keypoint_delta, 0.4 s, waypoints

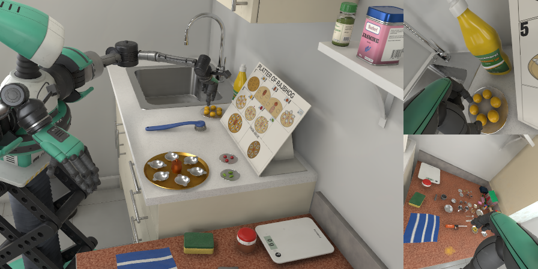R -264 564 760, 0 100 0, 96 0 -28, 96, tips 15 -12 123, 21 106 124, 4 106 125, -13 107 122, -28 104 102. L 84 744 1604, -1 100 0, -35 0 -94, 23, tips 15 -20 124, 15 -73 125, 6 -43 74, -10 -40 66, -22 -39 59. Base. Camera 813, 3 50 87, 100 -6 0

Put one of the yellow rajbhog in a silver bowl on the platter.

Rt500500500 L517528543503500497500499507t500500500i500500500m500500500r500499500l500500500
